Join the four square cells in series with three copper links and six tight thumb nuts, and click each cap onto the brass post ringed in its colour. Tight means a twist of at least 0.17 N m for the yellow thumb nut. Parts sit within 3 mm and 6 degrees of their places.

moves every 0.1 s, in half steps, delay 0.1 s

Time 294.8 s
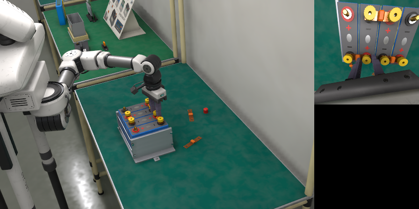C535 R468756603500600500438500579030e385707636

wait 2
R500488500
R500474500
R500458500
R500448502
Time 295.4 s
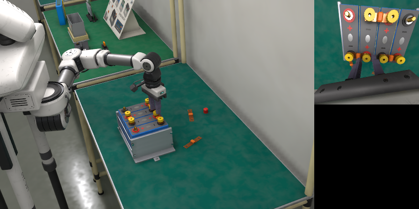C535 R468752602500600500438500579030e385705636

R500456500
R500470500
R500486500
R500496500
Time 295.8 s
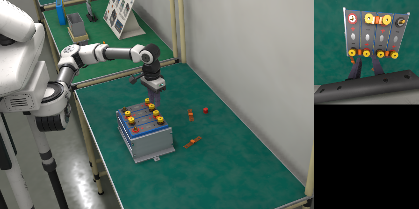C535 R468744603500600500439500579030e385701635

hold
hold
B495500500
B483502500
B468504500
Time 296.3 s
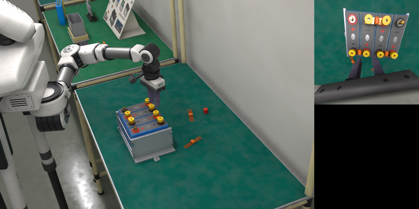C535 R466744603499600500438500579030e382701635

B457506500
B453506500
B459505500
B472503500
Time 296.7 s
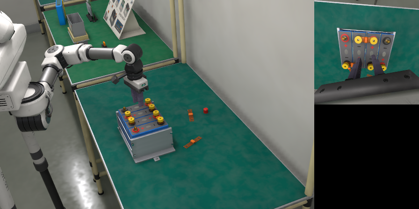C535 R446743604500600500438500579030e364701637

hold
hold
hold
hold
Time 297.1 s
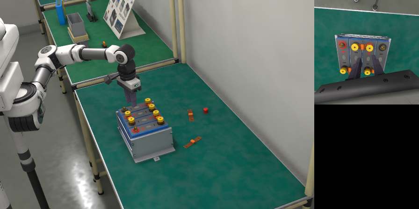C535 R444744605500600500438500579030e361701637

hold
hold
hold
R509500482498492502508
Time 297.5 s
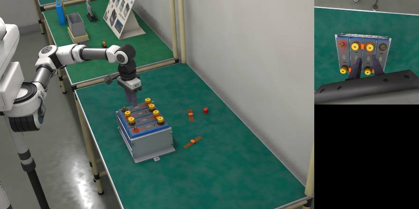C535 R444744605500600500438500579030e361701637

R518500462496484503500
R530500442495474505500
R537500426495466507500
R542502417493464507500
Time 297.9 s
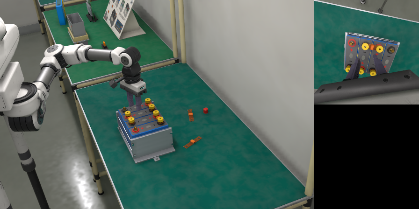C535 R448744595497600497427500569038e368699636

R542504417491464506500
R540510419491464506500
R541518421491464506500
R543522421491464504500
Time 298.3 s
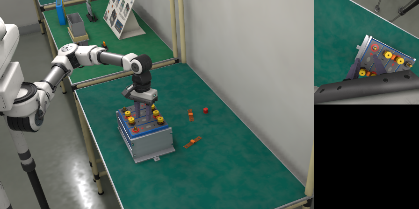C535 R457745577494599490412499547038e383698632

R542526419490462502500
R540528419490462502500
R541528421490464502500
R543528423490464500500
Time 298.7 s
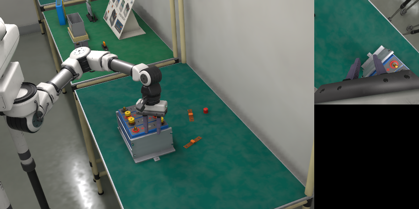C535 R466751560495598481402499520038e396700627

R545528421490464500500
R543530421490464500500
R543528421489464498500
R543528423489464498500
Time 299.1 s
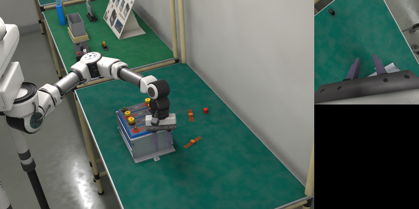C535 R476757543501596473400499493038e407703620

R545528423489462498500
R545528423489462496500
R545528423491464494500
R545528425491464494500
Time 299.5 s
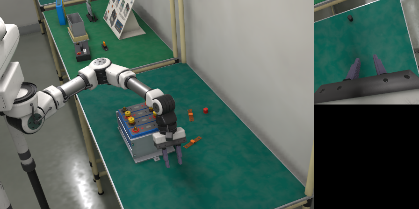C535 R486763526511594468406499466038e417707612

R545528425491464494500
R545528425491464494500
R545528425493462493500
R546528427493462493500
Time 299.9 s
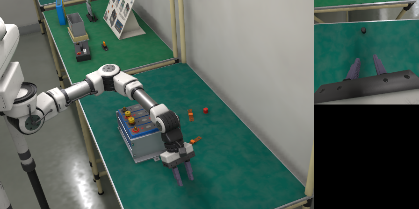C535 R495769509523591466418499442038e426709602

R546528427492464491500
R546530429494464491500
R543528433494464491500
R535528447494468491500
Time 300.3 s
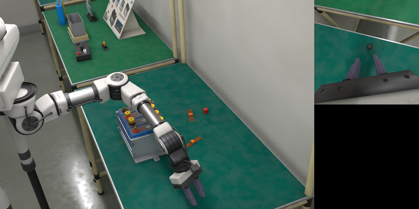C535 R505776493537588470437499422038e435712588

R526526463496476491500
R516520479499484494500
R510514488499488496500
R505508495
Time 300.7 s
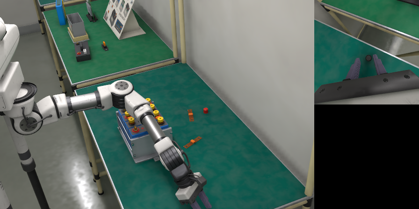C535 R510781486545585474451500413038e439715578

R502506498500496498500
hold
hold
hold
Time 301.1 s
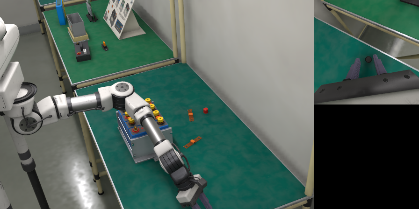C535 R510782485547585475454500411038e439716577

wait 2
R501510496
R503522493
R503528493
R502526498
R500520500
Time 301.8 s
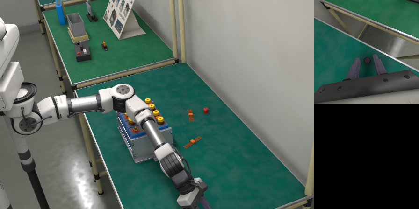C535 R511786484547585475453500412038e440718575

R500514500
R500508498
hold
R500500500
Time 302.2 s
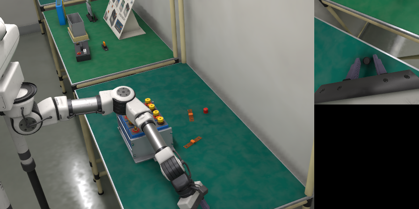C535 R511789484547585475453500411038e440720575

R500500502500500500462
hold
R500500500
hold
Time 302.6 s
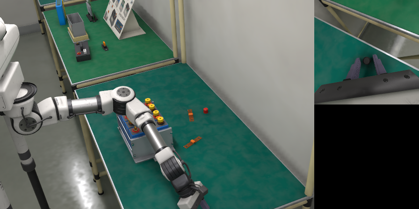C535 R511789484547585475453500411029e440720575

hold
hold
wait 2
R500490500
R499480504
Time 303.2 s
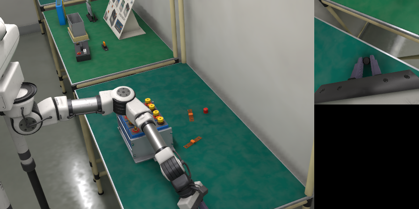C535 R511788484547585475453500411021e440720575

R487474527500490500500
R473472552500480500500
R460466572500472500500
R455462586500468502500
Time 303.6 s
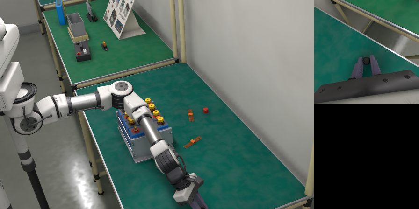C535 R507783492550585480462500407021e438717580

R451460590500466502500
R451460590500466500500
R451462590500466500500
R452460592502466502500
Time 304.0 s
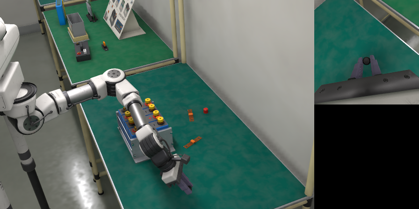C535 R496774511553584492486499401021e431711595

R449460591502466502500
R449460591500466502500e453464553
R450462592500466502500
R450460592500466502500
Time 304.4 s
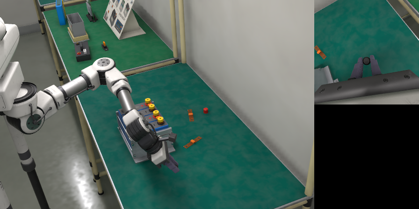C535 R485766531553585506511499401021e421705608

R449460591502466502500
R449460591502464500500
R449460591500464500500
R449460591500466502500
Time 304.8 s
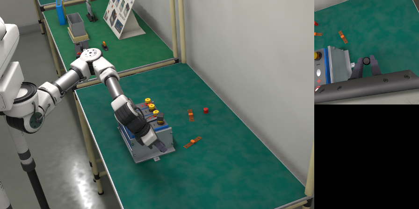C535 R474757550550584519536499407021e408699619

R447462591500466502500
R448466593500466502500
R446474595500464502500
R444482596500464500500
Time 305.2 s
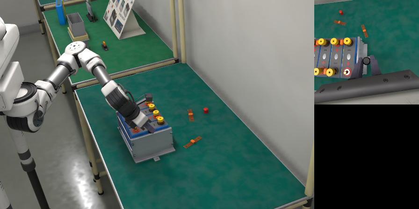C535 R463749570543585530558499419021e392694628

R444490596500466500500
R442496596502466502500
R442500596502466502500
R442500594500466500500
